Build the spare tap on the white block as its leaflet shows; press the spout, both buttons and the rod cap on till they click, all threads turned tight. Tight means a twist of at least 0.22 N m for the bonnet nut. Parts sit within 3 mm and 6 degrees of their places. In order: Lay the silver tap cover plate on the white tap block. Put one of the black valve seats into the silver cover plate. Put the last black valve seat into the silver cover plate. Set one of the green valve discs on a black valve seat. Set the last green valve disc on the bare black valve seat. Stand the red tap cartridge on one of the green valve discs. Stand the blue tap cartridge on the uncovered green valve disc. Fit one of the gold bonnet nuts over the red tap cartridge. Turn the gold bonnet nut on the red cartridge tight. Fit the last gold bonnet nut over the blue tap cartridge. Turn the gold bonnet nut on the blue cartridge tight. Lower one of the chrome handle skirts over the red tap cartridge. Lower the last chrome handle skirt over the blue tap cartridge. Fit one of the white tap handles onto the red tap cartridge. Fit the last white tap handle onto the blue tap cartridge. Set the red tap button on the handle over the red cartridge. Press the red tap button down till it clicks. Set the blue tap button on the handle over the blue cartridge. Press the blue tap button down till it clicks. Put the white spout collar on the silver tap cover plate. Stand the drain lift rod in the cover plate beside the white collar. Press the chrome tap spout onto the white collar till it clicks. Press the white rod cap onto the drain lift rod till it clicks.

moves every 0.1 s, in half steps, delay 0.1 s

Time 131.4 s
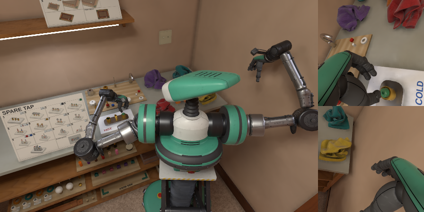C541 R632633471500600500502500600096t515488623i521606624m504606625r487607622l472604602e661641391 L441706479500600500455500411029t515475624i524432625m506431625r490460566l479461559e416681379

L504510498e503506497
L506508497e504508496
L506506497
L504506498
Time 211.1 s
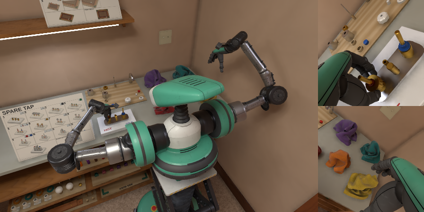C541 R584633495500600500461500592096t515488623i521606624m504606625r487607622l472604602e644641434 L418710464499600500498500400027t515474624i525432625m505432625r490459557l479460552e403664356

L500500500499590497500
L500498500499576497500r500498499l500499499e491498537
L500498500501550498500
L500498500500524500500
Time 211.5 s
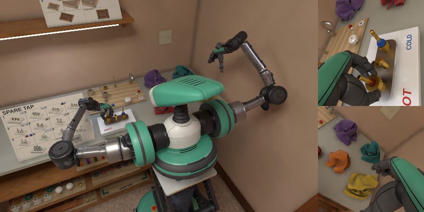C541 R584633495500600500461500592096t515488623i521606624m504606625r487607622l472604602e644641434 L418711464500600500444500417027t515474624i525432625m505432625r490457556l478459551e402664361

hold
hold
L500498500500492500500t502474491i497514496m500512496
L500498500500482500500t501488497i499506499m500506499
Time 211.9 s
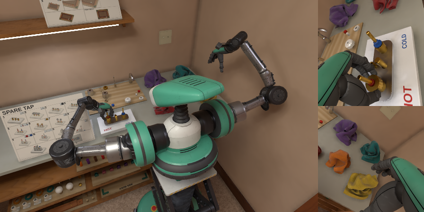C541 R584633495500600500461500592096t515488623i521606624m504606625r487607622l472604602e644641434 L418711464500600500441500420027t515474624i525433625m505432625r490457556l478458551e402664362

L500498500500464500500t501500500i500499500m500499500
L500500500497444501500t500501500
L501500498497424501500t500501500i500498500m500498500
L501500498499410502500t500501500i500498500m500498500
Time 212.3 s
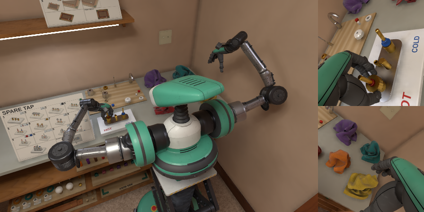C541 R584633495500600500461500592096t515488623i521606624m504606625r487607622l472604602e644641434 L418711464500600500466500406031t515476624i525431625m505430625r490457556l478458551e402664359

L501500498502402501500t500503500i500497500m500496500
L502500501500398500500t501508500i499493500m500493500r500502504l500501504
L502500501500394500500t500506500i499494500r500501503l500501503
L501498503499388502500t500503500i499497500m501498500r500502507l501502506e486488569
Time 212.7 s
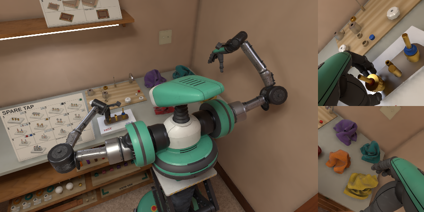C541 R584633494500600500461500592096t515488623i521606624m504606625r487607622l472604602e644641434 L418711464501600500541499409044t515482624i524424625m505424625r490458558l478459553e402664359

L501498503501388503500r500501504l500500503
L499496502500394504500r500500504l500500503
L500500500499406502500r500500502l500500502
L500498500497422501500r500500502
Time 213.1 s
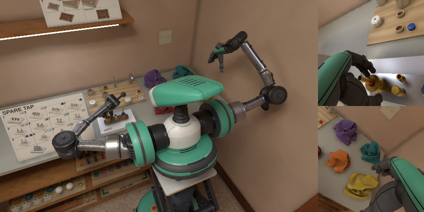C541 R584633495500600500461500592096t515488623i521606624m504606625r487607622l472604602e644641433 L418710464500600501591500459044t515482624i524424625m506424625r490459563l478460557e401662376

L501500498497448501500
L503500499497474501500r500500502l501500501
Lr500501501
Lr500501501
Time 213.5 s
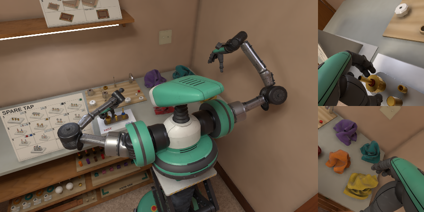C541 R584633495500600500461500592096t515488623i521606624m504606625r487607622l472604602e644641433 L418710464500600500598500482044t515482624i524424625m506424625r490459565l479460559e402662384

Lr500501501l500501501
Lt500495500i500505500m500505500
hold
Lt500495500i500505500m500505500
Lt500496500i500505500m500505500
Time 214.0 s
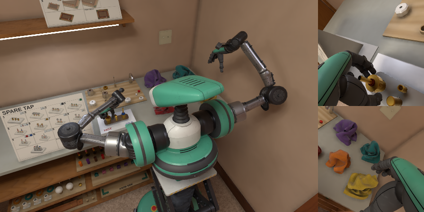C541 R584633495500600500461500592096t515488623i521606624m504606625r487607622l472604602e644641433 L418710464500600500598500482036t515478624i524428625m506428625r490460566l478461560e402662384

Lt500496500i500505500m500505500
Lt500496500i500501500m500500499
Lt500495499i499503499m500503499
Lt501484496i498508498m500508497r500500498l501499498
Lt502474491i498514496m499514495r500500497
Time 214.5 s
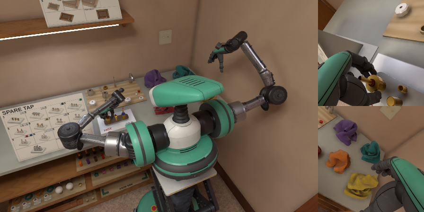C541 R584633495500600500461500592096t515488623i521606624m504606625r487607622l472604602e644641433 L418710464500600500598500482030t515475624i524430625m507430625r490460566l479461559e402662384

Lt503472490i498516495m499516494l501500497
L500500500500512500500t503472490i498517495m499516494r500500497l501500497
L498500499500532500500r500500497
L498500499501558498500t502472490i498516496r500500497l500500498
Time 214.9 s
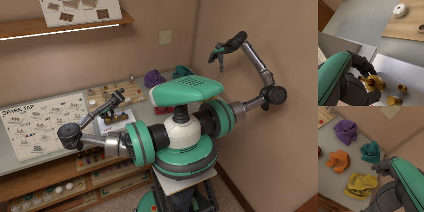C541 R584633495500600500461500592096t515488623i521606624m504606625r487607622l472604602e644641434 L418711464500600500596500473028t516474624i524431625m506431625r490460562l479461556e401662381

L498500499501582498500r500500497l500500498
L499500497501602498500
L499502497500614500500m500514495r500499497l500499498
L498502499500614500500
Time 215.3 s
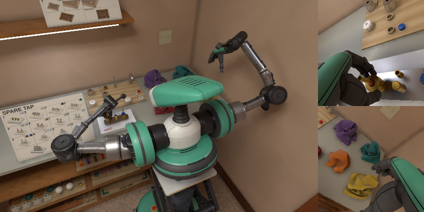C541 R584633495500600500461500592096t515488623i521606624m504606625r487607622l472604602e644641434 L418711464500600499559499419028t516474624i524431625m506432625r490460559l479460554e402663363

L498502499501608498500
L498502499502604497500t501471490r499499498l500499498
L498502499499602497500
L498500499501600498500
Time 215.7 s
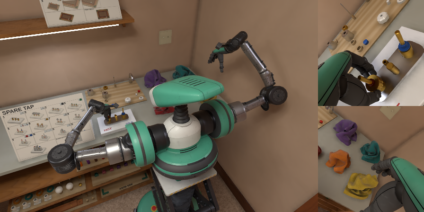C541 R584633495500600500461500592096t515488623i521606624m504606625r487607622l472604602e644642433 L418711464500600500490500401028t516474624i524431626m506432625r490459557l478459551e403664356

L500500500501590498500r500498499l500499499
L500500500501576498500e491494537
L500500500499550497500
L500500500498524499500t501476492i499513496m500512496
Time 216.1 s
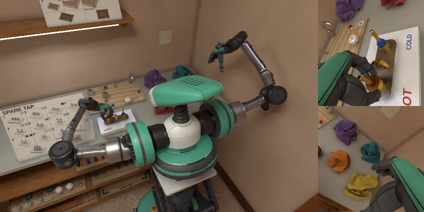C541 R584633495500600500461500592096t515488623i521606624m504606625r487607622l472604602e644641434 L418711464500600500441500419028t515474624i524431626m506432625r490457556l478458551e402663362

Lt500480494i499511497m500510497
hold
Lt500482495i499510498m500509497
L501500498500494500500t500491498i499505499m500504499
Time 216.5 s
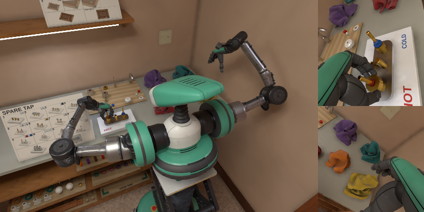C541 R584633495500600500461500592096t515488623i521606624m504606625r487607622l472604602e644641434 L418711464500600500439500421029t515475624i524431625m506431625r490457556l478458551e402663363

L501500498500488500500t501500500i500499500m500500499
L499500497500470500500t500501500m500499500
L498500499500450500500t501501500i500498500m500499500
L498500499499430502500t500502500i500498500m500499500
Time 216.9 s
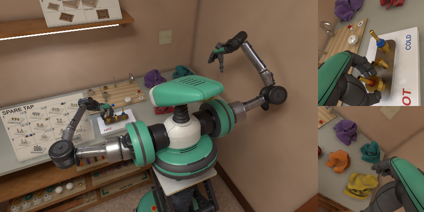C541 R584633495500600500461500592096t515488623i521606624m504606625r487607622l472604602e644641434 L418711464500600500456500410032t515476624i524430626m506429626r490457556l478458551e402663359

L500500500499414502500t500504500i500496500m500497500
L502500501502404501500t500506500i500494500m500494500r500502504l500502504
L502500501502398501500i499495500r500501504l500501503
L502498501500394500500i499498500m500498500r500502507l501502506
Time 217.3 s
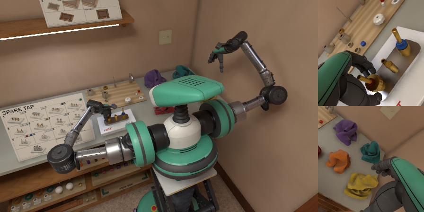C541 R584633495500600500461500592096t515488623i521606624m504606625r487607622l472604602e644641434 L418711464500600500509500400041t515481624i524425626m506425626r490458558l478459552e403664356

L502498501499390502500t500501500
L501498503499388502500r500500504l500500503e489490587
L501498503501392503500r500500502l500500502
L499498502501402503500r500500502l500500502
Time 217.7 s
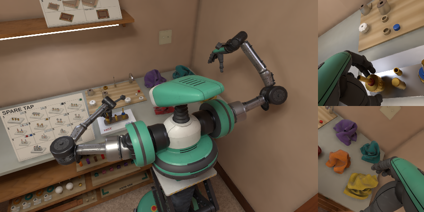C541 R584633495500600500461500592096t515488623i521606624m504606625r487607622l472604602e644641434 L418710464501600501581500441044t515483624i523424626m506424626r490459564l478460557e401662370

L503502499497418501500e502496585
L503500499497438501500r500500502
L500498500497466501500
Ll501501501
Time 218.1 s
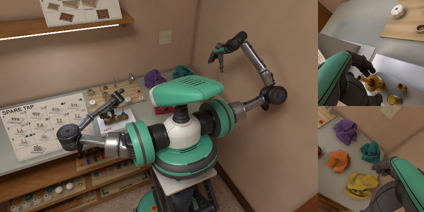C541 R584634495500600500461500592096t515488623i521606624m504606625r487607622l472604602e644641434 L418711464500600501598500481044t515483624i523424626m506424626r490459566l478460559e402662383

hold
hold
Lt500496500i500505500m500505500
Lt500495500i500506500m500506500
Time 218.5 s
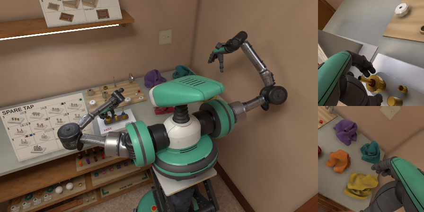C541 R584633495500600500461500592096t515488623i521606624m504606625r487607622l472604602e644641434 L418711464500600500598500482043t515482624i523425626m506425626r490459566l479461560e402662384

Lt500495500i500506500
Lt500496500i500506500m500506500
L501500498t500496500i500506500m500506500
Lt500496500i500501500m500501500
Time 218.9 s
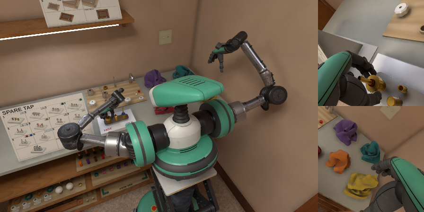C541 R584633495500600500461500592096t515488623i521606624m504606625r487607622l472604602e644641434 L418711464500600500598500482031t515477625i524431626m507431626r490459566l479461560e402662384

Lt500493498i500505498m500504498r500500499
Lt501482495i499510497m499509496r500500497l500500498
Lt502473491i498516495m499515494
Lt503472491i498517495m499516494r500500497l501500497
L500498500500506500500i498517495r500500497l501499497
L500498500500522500500r500500497
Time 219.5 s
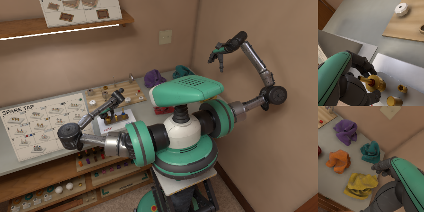C541 R584633495500600500461500592096t515488623i521606624m504606625r487607622l472604602e644641434 L418711464500600500598500481028t515475624i524432625m506432625r490460563l479461557e402662383

L500500500500544500500t503472490r500500497l500500498
L500500500500568500500r500500497l500500498
L501500498500588500500
L501500498501602498500r500499497l500499498
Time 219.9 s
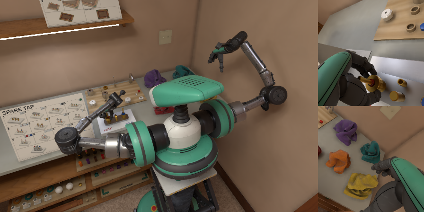C541 R584633495500600500461500592096t515488623i521606624m504606625r487607622l472604602e644641434 L418711464500600499585500448027t515475624i525432625m506433625r490460560l479461554e401663371

L501500498499608497500
L501500498499610497500
L501500498501608498500r499499498l500499498
L501500498501604498500
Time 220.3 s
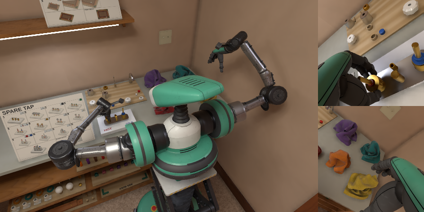C541 R584633495500600500461500592096t515488623i521606624m504606625r487607622l472604602e644641434 L418711464500600499527499404027t516474624i525432625m505433625r490459557l479460553e403664357

L500500500501596498500
L500500500501582498500
L503500499501562498500
L503500499499536497500
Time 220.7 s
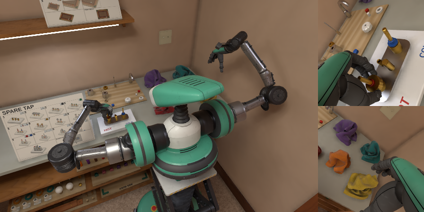C541 R584633495500600500461500592096t515488623i521606624m504606625r487607622l472604602e644642434 L418711464500600500466500406027t517474624i525432625m505433625r490458556l478459551e403664358

hold
Lt500472490i497516495m501513495r500499500l500499500
hold
L501498498499498502500t499480494i498512497m501509497
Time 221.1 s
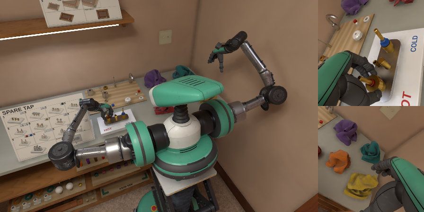C541 R584633495500600500461500592096t515488623i521606624m504606625r487607622l472604602e644641434 L418711464501600500457500410027t517475624i524432625m506433625r490458556l478458551e402664359

L501498498499494502500t500494499i500503499m500503499l500501500
L501500498500484500500t500501500i500499500m499500500r500501500
L502500497500466500500t500501500i500499500m499499500
L502500497499448502500t501501500i500498500m500498500
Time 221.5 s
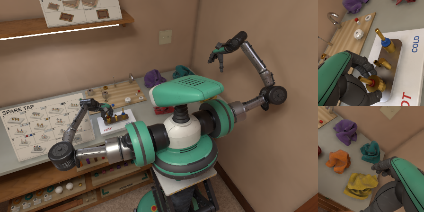C541 R584633495500600500461500592096t515488623i521606624m504606625r487607622l472604602e644641434 L418711464501600500464500407031t516477624i525431625m505432625r490458556l478459551e403664358

L501500498499426502500t501502500i500498500m500498500
L498500499499410502500t500505500i500494500m500495500r500500502l501500501
L500500500501400503500t499505500i499494500m500494499r500500504l501500503
L502500501501400503500t498504500i499496500m501495499r500499505l501501503
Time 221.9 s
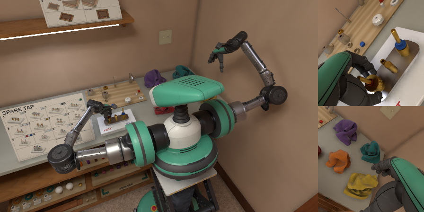C541 R584633495500600500461500592096t515488623i521606624m504606625r487607622l472604602e644641434 L418711463500600499516499401038t517480624i525427625m505427626r490459557l478459551e403664357

L502498501502404501500m501498500r500501506l501502506
L502498501502412501500r500500504l500501503
L500498500499426502500l500500503e492496566
L500500500499444502500r500500502l500500502
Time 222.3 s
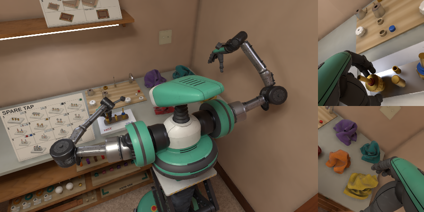C541 R584633495500600500461500592096t515488623i521606624m504606625r487607622l472604602e644641434 L418711464500600500567500426044t515482624i524424625m506424625r490459563l479461557e401665365

L500498500499468502500
hold
Lr500501501l501500501
hold
